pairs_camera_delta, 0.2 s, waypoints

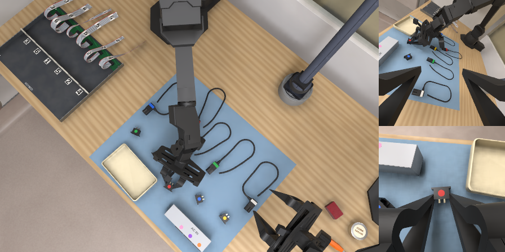R -54 172 936, -27 65 72, -85 -51 15, 22. L 186 188 749, -50 -50 71, 53 -82 -20, 66. Camera 1817, 0 -27 -96

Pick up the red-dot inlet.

R: position x=+0 y=-1 z=+0 rotation rx=-0.2 ry=+0.9 rz=+1.6 grip=-10 | L: rotation rx=+0.0 ry=+0.0 rz=-0.1
